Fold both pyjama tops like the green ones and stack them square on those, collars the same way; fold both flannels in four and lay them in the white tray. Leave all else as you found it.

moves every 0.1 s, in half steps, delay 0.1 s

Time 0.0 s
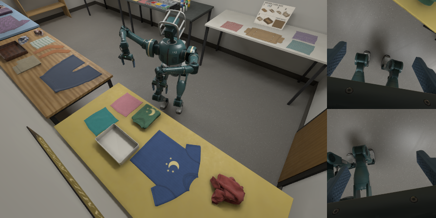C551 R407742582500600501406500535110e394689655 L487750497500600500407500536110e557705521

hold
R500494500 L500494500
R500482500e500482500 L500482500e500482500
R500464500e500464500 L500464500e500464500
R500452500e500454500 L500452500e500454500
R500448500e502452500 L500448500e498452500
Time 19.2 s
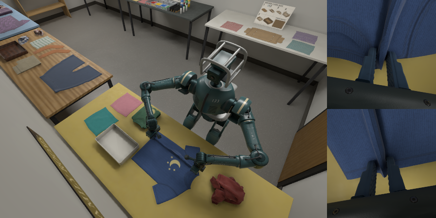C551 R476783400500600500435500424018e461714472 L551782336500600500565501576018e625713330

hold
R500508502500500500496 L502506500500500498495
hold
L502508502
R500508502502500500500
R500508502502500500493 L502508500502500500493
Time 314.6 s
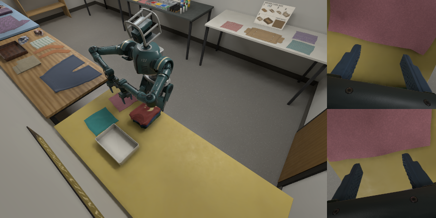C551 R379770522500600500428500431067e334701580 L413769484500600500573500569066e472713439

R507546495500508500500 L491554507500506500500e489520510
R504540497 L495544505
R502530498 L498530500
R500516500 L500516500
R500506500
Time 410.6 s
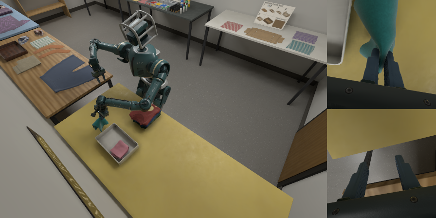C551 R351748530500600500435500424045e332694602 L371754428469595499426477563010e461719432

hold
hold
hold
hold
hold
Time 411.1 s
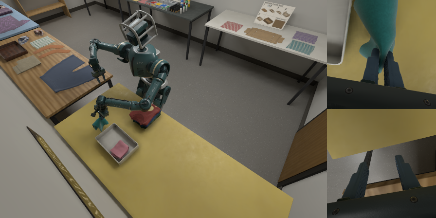C551 R351748530500600500435500424045e332694602 L371754428469595499426477563010e461719432

hold
hold
hold
L500500512
L501500524502500500500
L501500538
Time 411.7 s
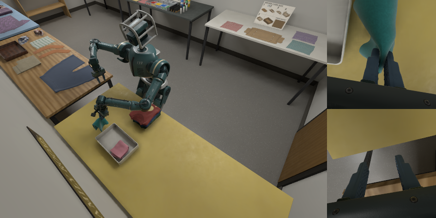C551 R351748530500600500435500424045e332694602 L371754428469595499426476563010e461719433

L501502548504500499500
L501504554
L499504555504502501500
L499506553
L501508552505500503500
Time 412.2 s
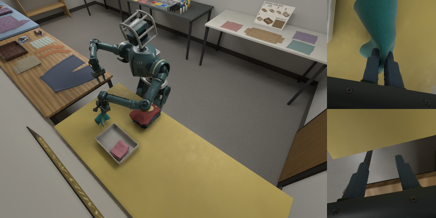C551 R351748530500600500435500424045e332694602 L371755441469595501426476563010e461722434

L501510554506500503500e503512504
L501512552506500503500
L501512552505502505500
L499514553505502505500
L497514551507500505500
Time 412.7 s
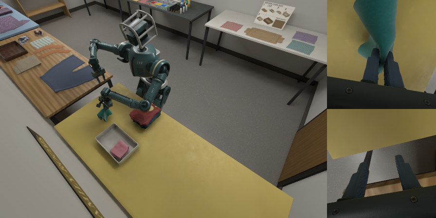C551 R351748530500600500435500424045e332694602 L372757456467594505427471562010e460725435

L495514551509500505500
L493516551511502507500
L491518550511502507500
L490522548509502507500
L488522544509502507500
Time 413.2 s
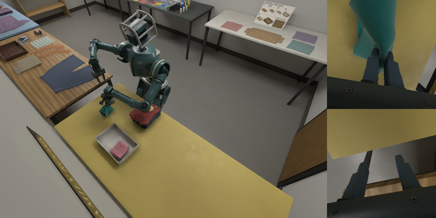C551 R351748530500600500435500424045e332694602 L371762469463592512429463560010e459731439

L490522534509500505500
L493520521506500503500
L497512510504502501500
hold
hold
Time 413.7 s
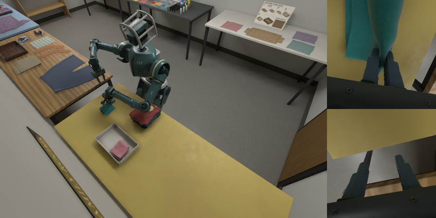C551 R351748530500600500435500424045e332694602 L368767477460590518431458559010e458736442

L500500498
hold
hold
hold
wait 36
L504504497
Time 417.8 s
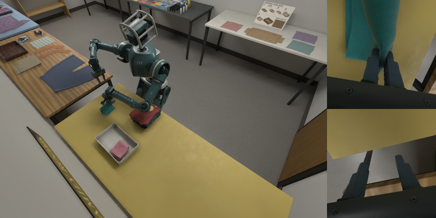C551 R351748530500600500435500424045e332694602 L368767477460590518431458559010e459736442

L507508495
L511512490502500500500
L513516488502500498500
L515518488499500494500
L516518488497502490500
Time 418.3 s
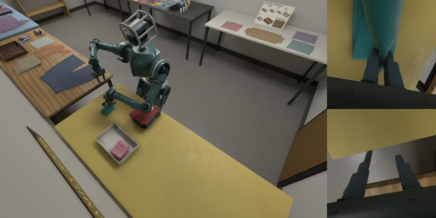C551 R351748530500600500435500424045e332694602 L371770475462591519430459559010e461737441

L515518488496502486500
L513520490494502485500
L511520494492502483500
L511520492489502479500
L509520495487500476500
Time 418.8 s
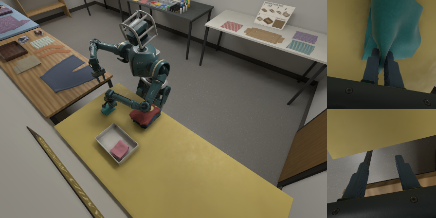C551 R351748530500600500435500424045e332694602 L375775472475596514427471562010e459736441

L508520497485500476500
L508518497487500476500
L508520497487500476500
L506520497489500477500e466482515
L506520499491500481500
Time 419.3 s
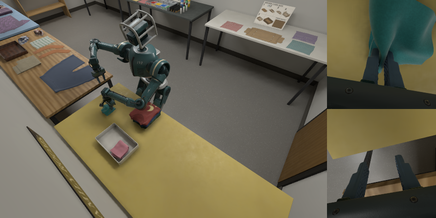C551 R351748530500600500435500424045e332694602 L375777472493600503424493564010e450732445

L508520499494500489500
L508518497
hold
hold
L506516497502500500500
L506512499505500505500
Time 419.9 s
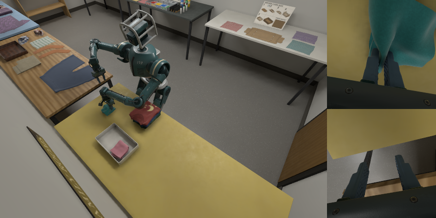C551 R351748530500600500435500424045e332694602 L375777472498600500424498564010e447729446

L504506499508500511500
L500502502510500515500
L497502505513500518500
L493502507515500520500
L487502512517500520500
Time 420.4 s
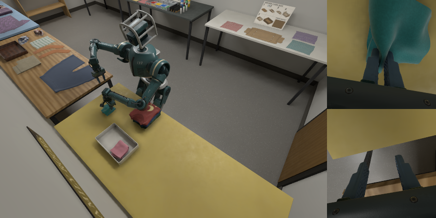C551 R351748530500600500435500424045e332694602 L375777472486599508425484564010e453732443

L484502516517500522500
L480500517515498522500
L476500519515498522500
L476500519515500518500
L476500519512500515500
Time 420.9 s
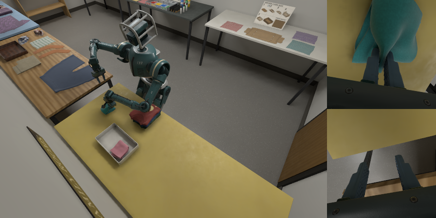C551 R351748530500600500435500424045e332694602 L371777476469593521429462560010e459738443

L477504521
L475506522
L473508522502502500500
L472508520
L478508519
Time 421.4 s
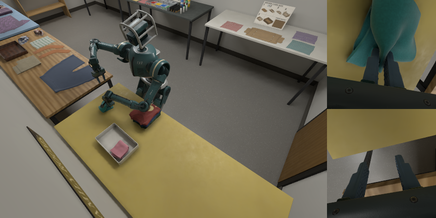C551 R351748530500600500435500424045e332694602 L364777482464589526432455558010e455740447

L484508514
L491508507
hold
hold
hold
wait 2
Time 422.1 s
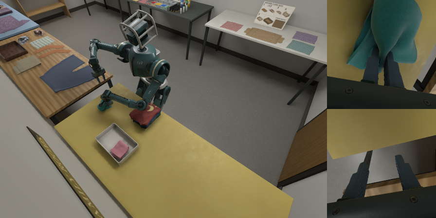C551 R351748530500600500435500424045e332694602 L361778485464589527432455558010e452740449

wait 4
L500500500500500500500
hold
hold
hold
L500500500500500500500
hold
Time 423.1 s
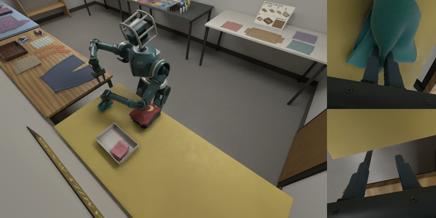C551 R351748530500600500435500424045e332694602 L361778485464589526432455558010e452740449

hold
hold
hold
L500502500500500500534
hold
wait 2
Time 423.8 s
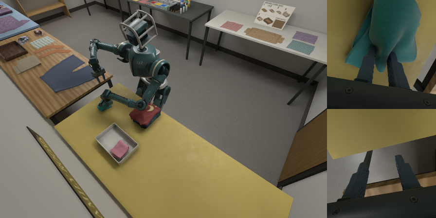C551 R351748530500600500435500424045e332694602 L361778485464590526432456559025e451739449

hold
hold
hold
hold
L507496495502500500500
L515482490
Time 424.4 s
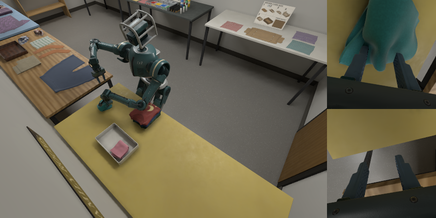C551 R351748530500600500435500424045e332694602 L361777485464589526432455558043e451739449

L518466485
L520454485
L520460485496510499500
L518474487490522497500
L516482488487528496500
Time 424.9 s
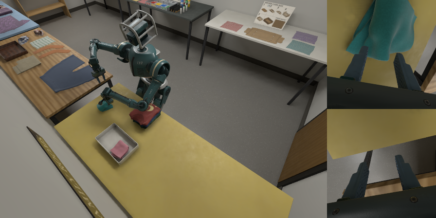C551 R351748530500600500435500424045e332694602 L366768481466590527435457562044e454737445

L515486488487528496500
L513488488485528496500
L513490488485530496500
L513490490485530494500
L511492490485528494500
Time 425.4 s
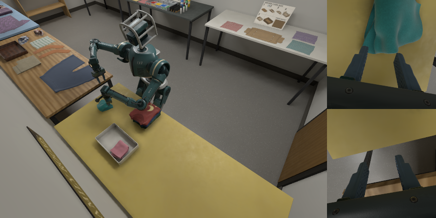C551 R351748530500600500435500424045e332694602 L369764478476594523454468583044e452730443

L511494490487528496500
L513494490487528496503
L513496490485528496500
L511496490485530496500
L511498490489530495500
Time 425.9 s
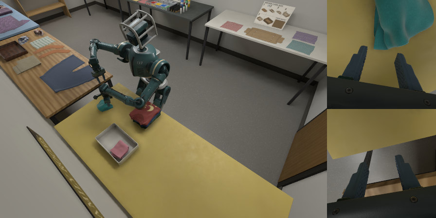C551 R351748530500600500435500424045e332694602 L373763475485598515477482596047e450725442

L513498490492530497500
L515500492492530497500
L515498492494532497500
L513498490494532497500
L513498488494530497500
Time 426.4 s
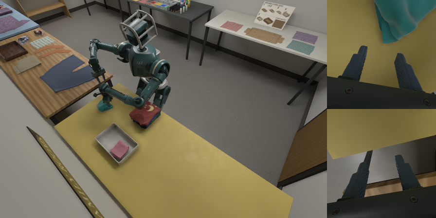C551 R351748530500600500435500424045e332694602 L376762473492599511506490599047e450722440

L513500490494530497500
L513500492495532497500
L513500492495532497500e505484491
L513498490494532497500
L513498490494532497500
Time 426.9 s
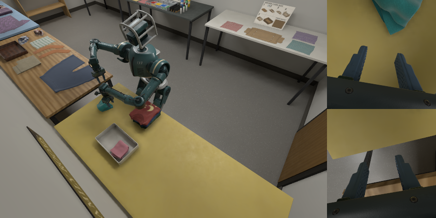C551 R351748530500600500435500424045e332694602 L380762470497600507534495594047e450719439

L513498492494530497500
L513500492494530497500
L513500492494530497500
L511500492496526499500
L507500495498518498500
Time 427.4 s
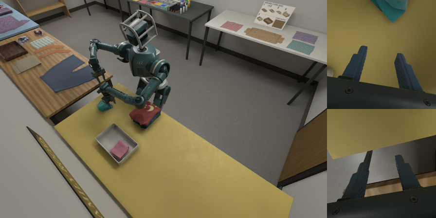C551 R351748530500600500435500424045e332694602 L383762468501600501559498580047e451716438

hold
L500500500500502500500
hold
hold
L495504507498506500494
L487510512498512500483
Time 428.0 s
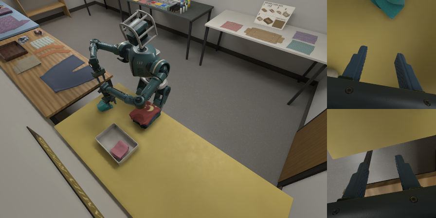C551 R351748530500600500435500424045e332694602 L384762467501600501564499577047e451716437

L480516519500518500500
L477522521500522502484
L475526524500524502500
L477528523500524502490
L479534523500526500500
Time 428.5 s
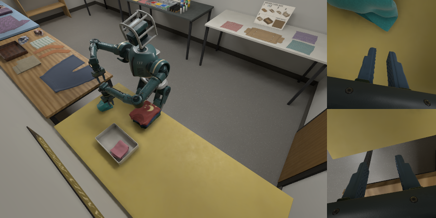C551 R351748530500600500435500424045e332694602 L379766472500600500576500565019e446717441

L479536521498526500496
L482540519498524502500
L486542516500522502500
L491538509500514500500
L495528505500506500500
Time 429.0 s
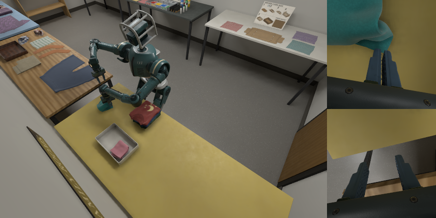C551 R351748530500600500435500424045e332694602 L374777477500600500589500545004e442721446

L498514502
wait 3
L500502500
hold
L500502500
L500502500
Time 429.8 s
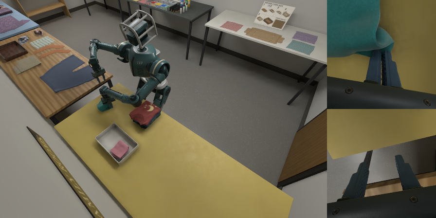C551 R351748530500600500435500424045e332694602 L373781478500600500590500543004e442723447

hold
L500502500
L504504497500498500500
L507502495500496500500
L515502490500494500500
L520502485500492500500
L522502485500490500500
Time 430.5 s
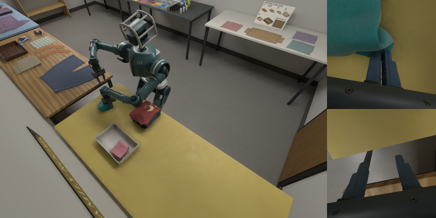C551 R351748530500600500435500424045e332694602 L375781477500600500589501545004e443724446

L524502485500488500500
L524502485500488498500
L524502483500488498500
L522502485500488500500
L524504485500488500500
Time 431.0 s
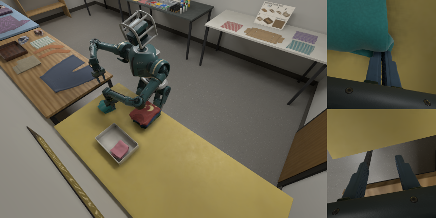C551 R351748530500600500435500424045e332694602 L381781473500600499584500554004e449725442

L524504485500488500500
L524502485502490500500
L524502483502490498500
L524504483500488498500
L524502485500488500500
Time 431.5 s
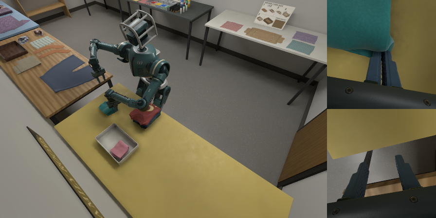C551 R351748530500600500435500424045e332694602 L387781469500600500578500563004e456725438

L526502484500488500500
L524504485500488498500
L524502485500490498500
L524502485500490498500
L524504483500488500500
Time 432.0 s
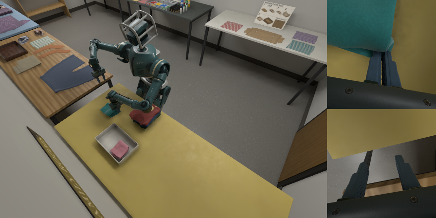C551 R351748530500600500435500424045e332694602 L393781465500600500571501570004e462726435

L522504485500488500500
L517502490500492500500
L511502492500496498500
hold
hold
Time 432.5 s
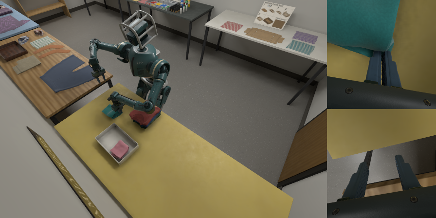C551 R351748530500600500435500424045e332694602 L398781462500600499565501576004e468726433

hold
R504502485
R508506471500500500503
R510510454
R513512444500498500500
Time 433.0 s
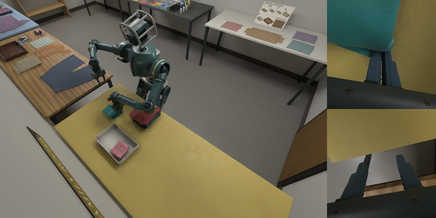C551 R352748525500600500435500424048e331694599 L398781462500600499565500576004e468726433

R516514439
R516516439
R516518439498498500500
R516520439
R516520439500498500500
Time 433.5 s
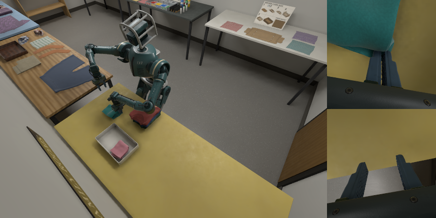C551 R356753509500600500436500423048e327694580 L398781462500600499565500576004e467726433

R516522439500498500500e501500435
R516524437498496500500
R516524437
R518526439500498500500
R518528441500498500503
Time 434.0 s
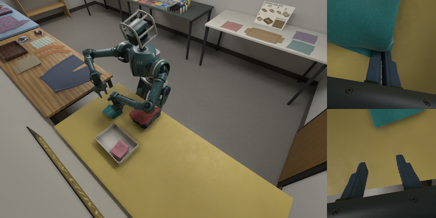C551 R360759493500600500438500421048e328696562 L398781462500600499565500576004e467726433

R517532445500496500500
R514534452498496500500
R512538458498496500500
R509544462
R508552471500498500500
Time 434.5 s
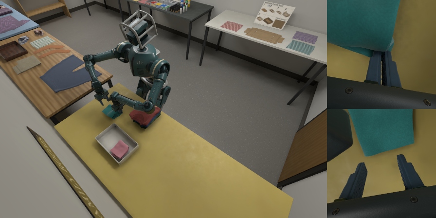C551 R364769479500600500441500419051e332701547 L398781462500600499565500576004e467726433

R506558481
R503550492500498500500e507516489
R500536498e503510495
R500516498
R500506500498500500497
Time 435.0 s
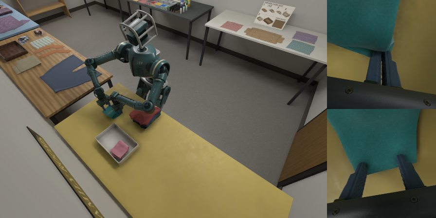C551 R365781476500600500442500418051e335706542 L398781462500600499565500576004e467726433

hold
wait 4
R498502500
R498504500
hold
R500502500502500500503
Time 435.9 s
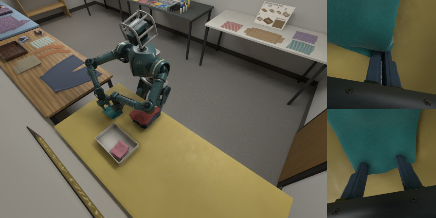C551 R365781476500600499442499418048e335707542 L398781462500600499565500576004e467726433

R500502500
R498504502
R495504505500500500497
R491502507500502500500
R487502510
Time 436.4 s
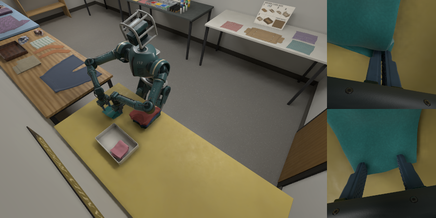C551 R364781476500600500442500419048e335707542 L398781462500600499565500576004e468726433

R485504512500502500500
R484504512500504500500
R484504514
R486504514
R486504514502502500503
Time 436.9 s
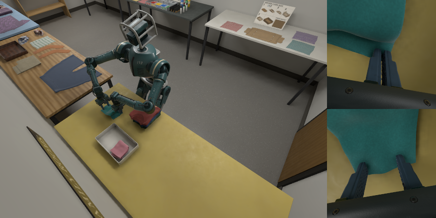C551 R361781479500600499440499420048e333707546 L398781462500600499565500576004e468726433

R484504512502504500500
R484504512
R484504514500502502497
R484504514500504502500
R484502514
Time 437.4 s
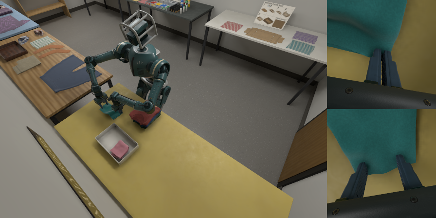C551 R357781483499600499438499421048e331707550 L398781462500600499565500576004e468726433

R485504512502502500500
R489504510502502500500
R493504507
R497502505500502500503
hold
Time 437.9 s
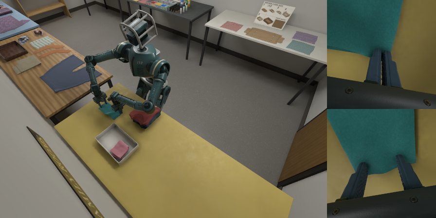C551 R354781485500600500437499423048e330707553 L398781462500600499565500576004e468726433

R498504500
R498504500502500500497
hold
hold
hold
